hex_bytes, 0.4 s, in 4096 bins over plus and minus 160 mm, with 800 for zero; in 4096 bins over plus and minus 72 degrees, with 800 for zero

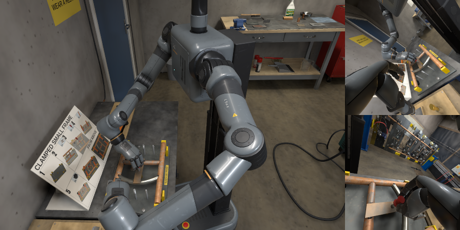R -193 798 712, 6 100 3, 78 -3 -63, 8, tips 17 34 123, 25 65 125, 6 51 124, -13 53 121. L -194 664 426, -29 94 18, 9 21 -97, 80, tips 17 1 124, 28 -95 125, 6 -95 125, -17 -95 121. Base. Camera 912, -2 60 80, 100 3 0

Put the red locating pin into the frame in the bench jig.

7EF7F38E4800800800FFF8008008008008008008008008008008008008008008008008008002BC800800800800800800800800800800800800800800800
